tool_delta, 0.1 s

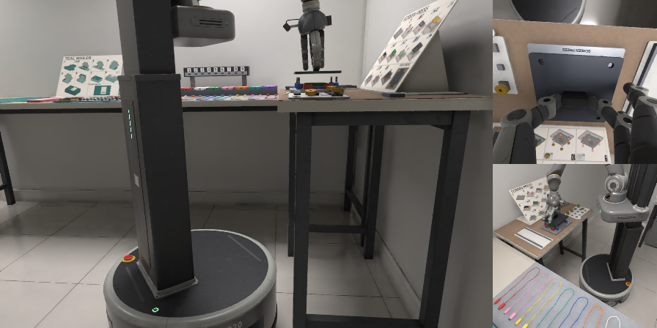R 252 -41 1236, 12 99 -1, 10 0 99, 41, tips 0 -34 176, 30 95 176, 0 30 178, -30 94 177. Base. Camera 909, -1 26 97, 100 2 0

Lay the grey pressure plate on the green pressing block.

R500500503499499500485t500522493i500501500m500468488r500501500 B500500500
